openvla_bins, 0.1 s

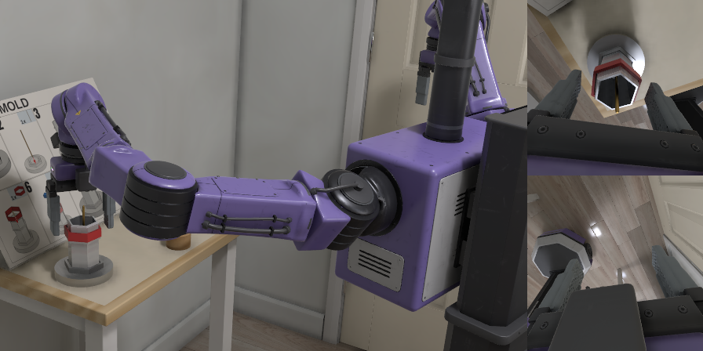R 437 -203 1918, -6 94 34, 70 -20 69, 94. L -323 85 1320, -6 94 34, 89 -10 45, 85. Base. Camera 648, 6 -94 -34

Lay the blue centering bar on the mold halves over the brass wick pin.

128 128 128 128 128 128 255 131 116 127 128 126 127 230 128 128 128
